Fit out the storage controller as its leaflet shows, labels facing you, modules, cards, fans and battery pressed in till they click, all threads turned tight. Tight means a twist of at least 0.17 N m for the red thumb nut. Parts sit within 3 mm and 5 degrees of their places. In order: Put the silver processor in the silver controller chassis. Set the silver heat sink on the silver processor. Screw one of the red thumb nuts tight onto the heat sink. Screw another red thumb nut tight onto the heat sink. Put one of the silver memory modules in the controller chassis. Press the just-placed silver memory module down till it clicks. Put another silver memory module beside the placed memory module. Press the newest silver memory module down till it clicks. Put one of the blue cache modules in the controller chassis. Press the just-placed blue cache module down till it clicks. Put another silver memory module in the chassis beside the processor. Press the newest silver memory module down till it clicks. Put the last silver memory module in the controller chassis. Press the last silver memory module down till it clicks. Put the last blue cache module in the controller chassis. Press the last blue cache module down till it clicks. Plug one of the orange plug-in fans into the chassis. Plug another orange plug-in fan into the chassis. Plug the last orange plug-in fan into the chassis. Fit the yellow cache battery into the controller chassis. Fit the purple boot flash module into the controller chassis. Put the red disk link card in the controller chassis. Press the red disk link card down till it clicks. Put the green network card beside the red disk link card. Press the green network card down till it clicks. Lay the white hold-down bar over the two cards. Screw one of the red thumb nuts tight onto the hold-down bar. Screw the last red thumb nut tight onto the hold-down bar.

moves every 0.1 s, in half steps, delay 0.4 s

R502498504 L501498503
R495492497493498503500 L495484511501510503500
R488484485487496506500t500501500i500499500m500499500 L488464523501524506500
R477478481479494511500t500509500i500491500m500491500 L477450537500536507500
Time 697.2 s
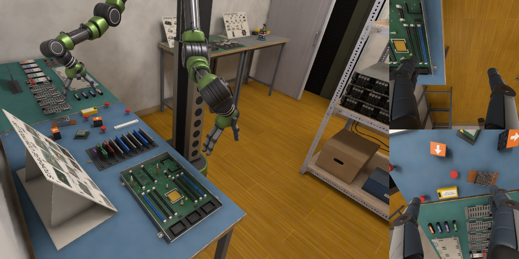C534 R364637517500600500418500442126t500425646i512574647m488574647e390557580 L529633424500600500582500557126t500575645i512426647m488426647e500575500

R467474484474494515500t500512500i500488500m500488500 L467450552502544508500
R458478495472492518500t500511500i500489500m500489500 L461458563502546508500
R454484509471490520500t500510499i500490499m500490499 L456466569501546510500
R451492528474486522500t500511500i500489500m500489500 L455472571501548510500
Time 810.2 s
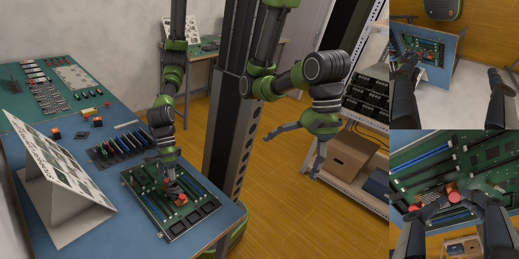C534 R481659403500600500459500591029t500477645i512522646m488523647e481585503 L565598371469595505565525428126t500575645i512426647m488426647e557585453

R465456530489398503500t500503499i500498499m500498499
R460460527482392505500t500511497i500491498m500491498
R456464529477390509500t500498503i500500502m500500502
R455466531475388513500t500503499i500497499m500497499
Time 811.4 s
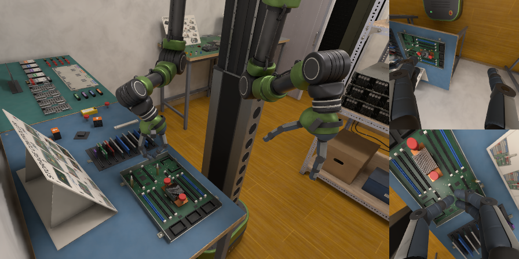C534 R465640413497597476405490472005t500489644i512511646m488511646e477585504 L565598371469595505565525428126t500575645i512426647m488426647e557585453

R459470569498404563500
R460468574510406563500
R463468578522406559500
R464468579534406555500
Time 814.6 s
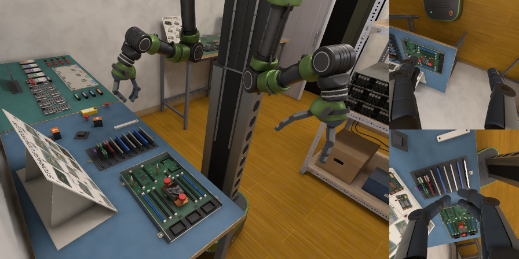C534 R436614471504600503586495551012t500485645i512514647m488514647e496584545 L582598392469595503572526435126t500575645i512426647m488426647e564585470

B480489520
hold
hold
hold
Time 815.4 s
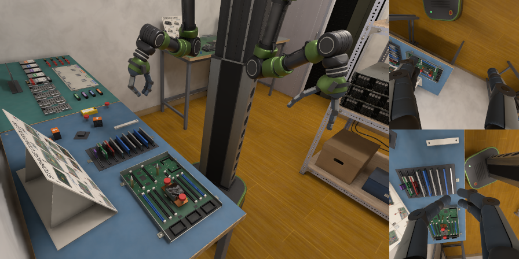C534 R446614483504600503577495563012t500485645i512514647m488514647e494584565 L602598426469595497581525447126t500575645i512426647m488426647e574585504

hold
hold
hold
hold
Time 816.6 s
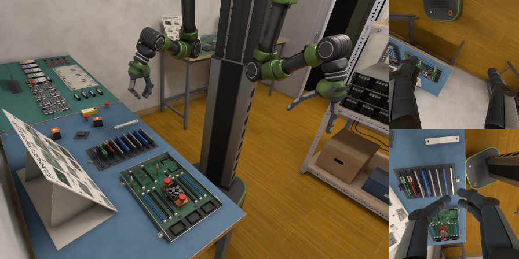C534 R446618483504600503577495563012t500485645i512514647m488514647e494586566 L602602426469595497581525447126t500575645i512426647m488426647e574587504

R501554503e500554500 L501554503e500554500
R501554503e500556500 L501554503e500554500
R500554500e500556500 L501554503e500556500
R500554500e500556500 L502554501e501556498
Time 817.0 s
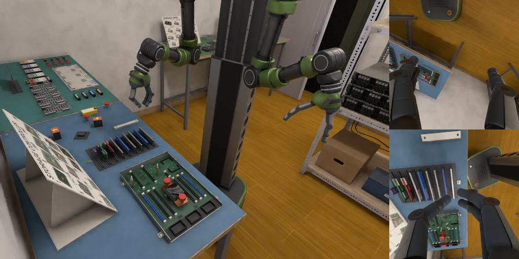C534 R446629483504600504577495563012t500485645i512514647m488514647e495595566 L602612426469595498581525447126t500575645i512426647m488426647e573596505

R500554500e500556500 L502554501e500556500
R501554503e500556500 L500554500e500556500
R501552503e500556500 L499552502e501556498
R501552503e500556500 L499552502e501556498
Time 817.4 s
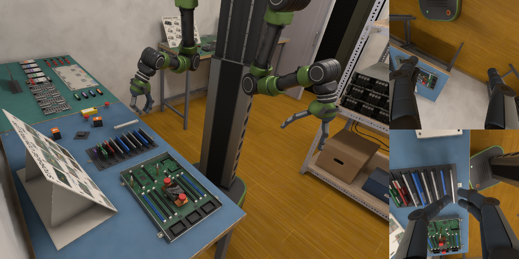C534 R446637483504600503577495563012t500485645i512514647m488514647e495604566 L602621426469595498581525447126t500575645i512426647m488426647e573605505

R502546501e499556497 L501546503e503556495
R500536500e498552496 L502536501e503552492
hold
hold
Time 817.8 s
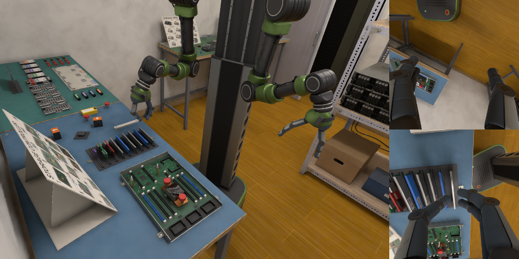C534 R446646483504600503577495563012t500485645i512514647m488514647e495613566 L602630426469595498581525447126t500575645i512426647m488426647e573614505

hold
R501502503 L501502503
hold
hold
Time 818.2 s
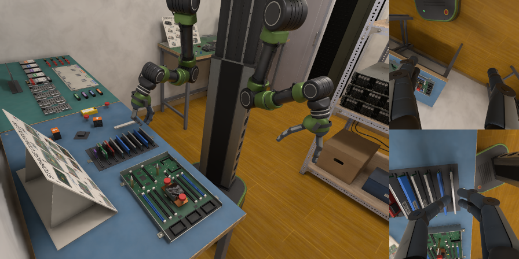C534 R446652483504600503577495563012t500485645i512514647m488514647e494621566 L602635426469595497581525447126t500575645i512426647m488426647e574622504

hold
R502524501 L475480484500504500500
R503542499 L446464466501506498500
R502542501 L416466445501510498500
L398480433501510498500
R500510500 L388496427500512500500
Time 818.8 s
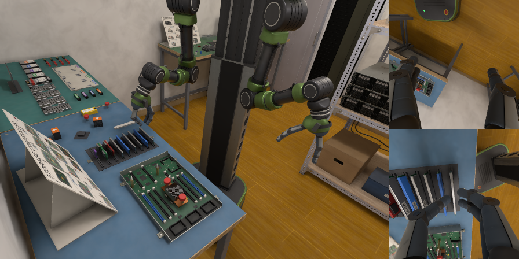C534 R446652483504600503577495563012t500485645i512514647m488514647e494621566 L602635426469595498581525447126t500575645i512426647m488426647e574622504

L382504425500512500500
L382508425500512500500
L382508425500512500500
L382508425500512500500
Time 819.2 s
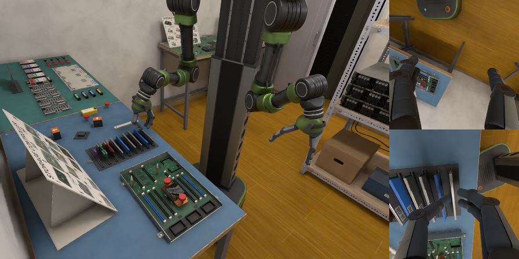C534 R446658483504600504577495563012t500485645i512514647m488514647e495621567 L589631417470595500578525443126t500575645i512426647m488426647e578623497

L382508425500512500500
L382508425500512500500
L383508424500512500500
L383508424502512501500
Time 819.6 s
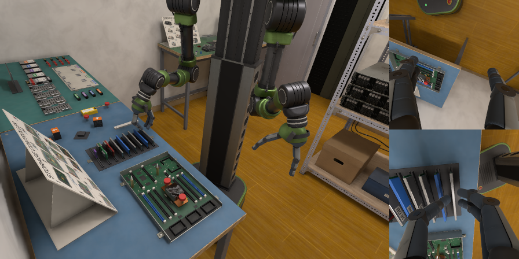C534 R446658483504600503577495563012t500485645i512514647m488514647e495621567 L571632405471596503574524438126t500575645i512426647m488426647e580623487

L383508426502510501500
L383508426500510500500
L383508426500512500500
L383506424500512500500
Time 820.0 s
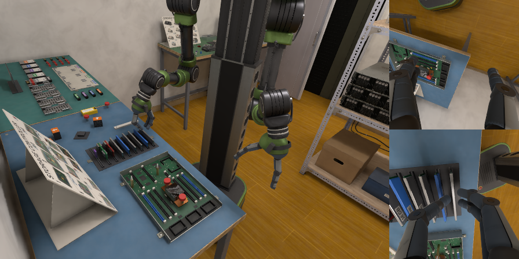C534 R446658482504600503577495563012t500485645i512514647m488514647e495621567 L552634392472596505570524433126t500575645i512426647m488426647e576622473

L383506426500512500500
L383506426499512502500
L383508426499512502500
L389508428501510503500
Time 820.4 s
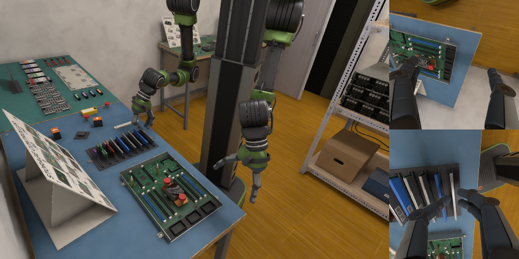C534 R446658483504600503577495563012t500485645i512514647m488514647e495621567 L533636379473596508566525429126t500575645i512426647m488426647e568617460

L400506434500510500500
L430502454
hold
hold
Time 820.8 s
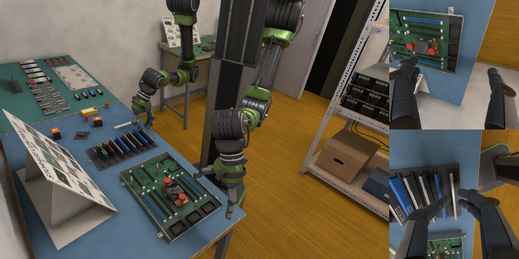C534 R446658483504600503577495563012t500485645i512514647m488514647e495621567 L514637366473596511561525425126t500575645i512426647m488426647e558610447

L497498501499500502500
hold
hold
L502500501
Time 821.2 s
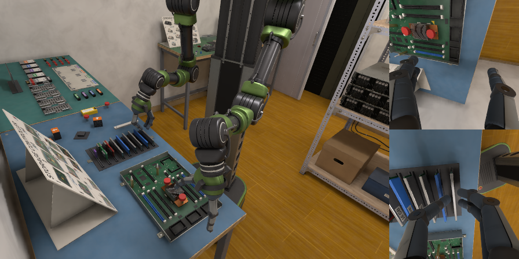C534 R446658482504600503577495563012t500485645i512514647m488514647e495621567 L503638359474596512558526423126t500575645i512426647m488426647e550602438

hold
R501500498
hold
hold
hold
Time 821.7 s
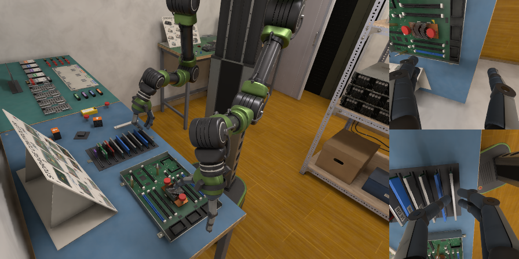C534 R446658483504600503577495563012t500485645i512514647m488514647e495621567 L503638359473596512558526423126t500575645i512426647m488426647e550601438

hold
R501508503499502497500
R500516504
R500524504
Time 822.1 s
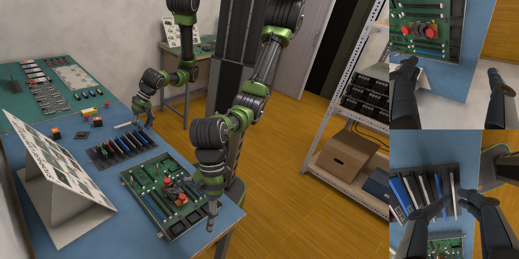C534 R446658482504600503577495563012t500485645i512514647m488514647e495621567 L503638359473596512558526423126t500575645i512426647m488426647e550601438

R501528503
R502524501
R502520501t500504500i500496500m500496500
R502512501i500495500m500495500
R501508503t500504500i500495500m500495500
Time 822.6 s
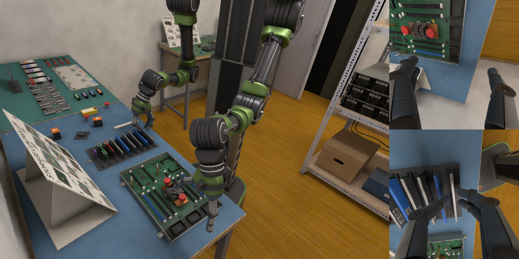C534 R446660482505600503578494563012t500485645i512514647m488514647e495621567 L503638359473596512558526423126t500575645i512426647m488426647e550601438

Rt500504500i500494500m500495500
R501502503t500499500i500494500m500494500
Rt500502499i500498499m500497499
Rt500509496i500494497m500494497
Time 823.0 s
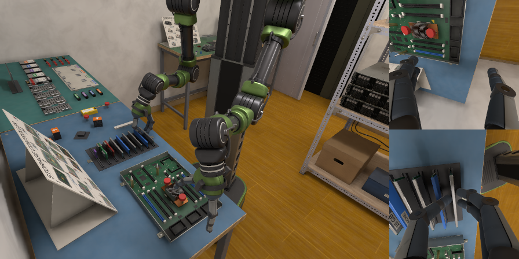C534 R446664482505600503578494563007t500488645i512512647m488512647e496621568 L503638359473596512558526423126t500575645i512426647m488426647e550601438

Rt500516493i500491495m500491495
Rt500516492i500489494m500489494
R502488501t500515493i500488495m500488495
R502464501i500488494
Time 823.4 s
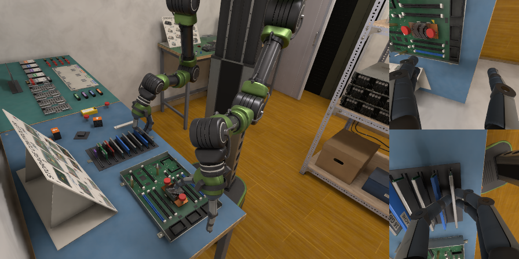C534 R446664482505600503578494563004t500488646i512508647m488508647e496621568 L503638359473596512558526423126t500575645i512426647m488426647e550601438

R501442484m500488495
R498426454498500499500m500487494
R498432421498500496500
R498448390
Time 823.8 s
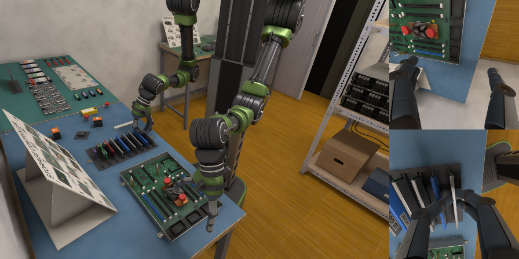C534 R446664483505600503578494563000t500491644i512508646m488508646e496621568 L503638359473596512558526423126t500575645i512426647m488426647e550601438

R500470372498500496500
R503484365498500496500
R506490362496500495500
R512492361496500495500
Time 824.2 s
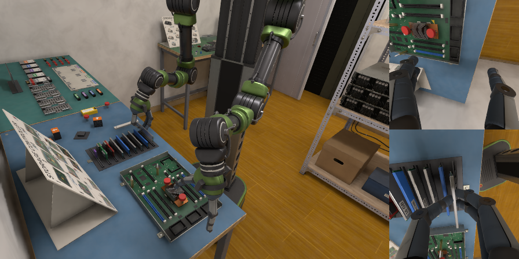C534 R446654477505600503578494563000t500491644i512508646m488508647e492622561 L503638359473596512558526423126t500575645i512426647m488426647e550601438

R516494361496500495500
R523494363
R531494364495500497500
R541494367495500497500
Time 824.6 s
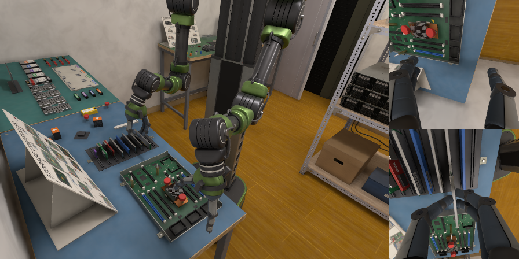C534 R446651455508600502577493563000t500491644i512508646m488508647e483623542 L503638358473596512558526423126t500575645i512426647m488426647e550601438

R550494371496500495500
R558494374496500495500
R567494379495500497500
R575494384495500497500
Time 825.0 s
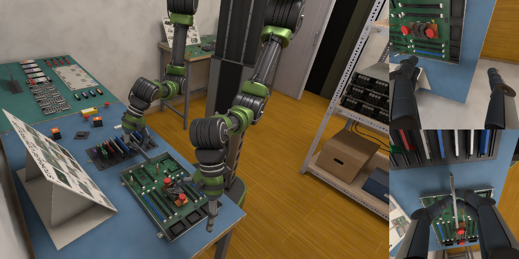C534 R450650433510599501577492563000t500491644i512508646m488508647e479620523 L503638359473596512558526423126t500575645i512426647m488426647e550602438

R581502390495500497500
R584514397496500495500
R571532417
R547548447
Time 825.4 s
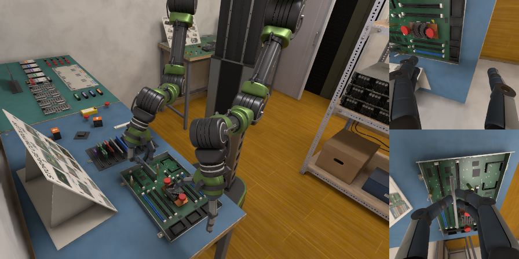C534 R459650412512599499577491563000t500491644i512508646m488508647e479614507 L503638359473596512558526423126t500575645i512426647m488426647e550602439

R526550474497500498500
R510534492
hold
hold
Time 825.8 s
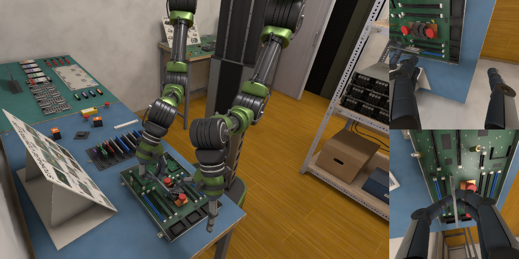C534 R472652395514599498577490563000t500491644i512508646m488508647e482606493 L503638358473596512558526423126t500575645i512426647m488426647e550602439

hold
hold
hold
hold
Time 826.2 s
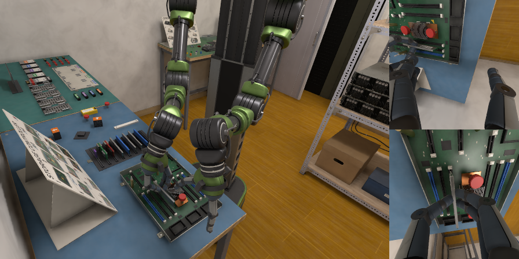C534 R475658391515599497577490563000t500491644i512508646m488508647e483605491 L503638359473596512558526423126t500575645i512426647m488426647e550602439

R500498504
hold
R500498504
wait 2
R500500504
R500504504
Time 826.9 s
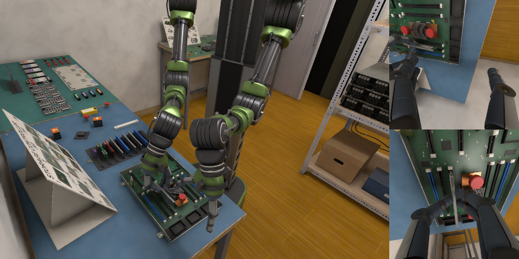C534 R475659391515599496577490563000t500491644i512508646m488508647e483605491 L503638359473596512558526423126t500575645i512426647m488426647e550602439

R500510504499500502500
R500514504
R501516503
R501516503500500500500
R501512503
R500510504t500513494i500488495m500486493
